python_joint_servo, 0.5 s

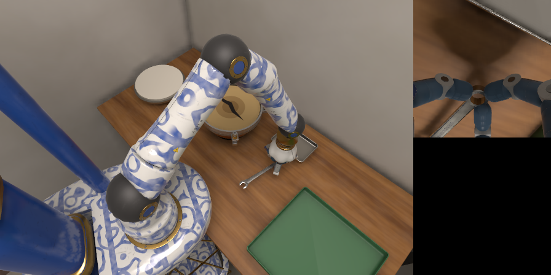R joints -26 52 -20 105 36 29 53, 512 81 794, 2 2 -100, 30 -95 -1, 15, tips 0 -19 132, 12 5 131, -12 8 131. Torso joints 568. Base. Camera 172 -254 1642, 14 54 -83, 93 -35 -7
arm.servo_j([-0.450, 0.900, -0.356, 1.829, 0.631, 0.501, 0.926])
arm.gripper.move(0.015)
arm.move_thumb(0.000, -0.019, 0.132)
arm.move_index(0.012, 0.005, 0.131)
arm.move_middle(-0.012, 0.008, 0.131)
torso.move(0.568)
base.move(0.000, 0.000, 0.000)

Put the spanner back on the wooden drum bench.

arm.servo_j([-0.424, 0.953, -0.322, 1.808, 0.648, 0.461, 0.901])
arm.gripper.move(0.000)
arm.move_thumb(0.001, -0.001, 0.116)
arm.move_index(0.002, -0.006, 0.122)
arm.move_middle(-0.007, -0.008, 0.121)
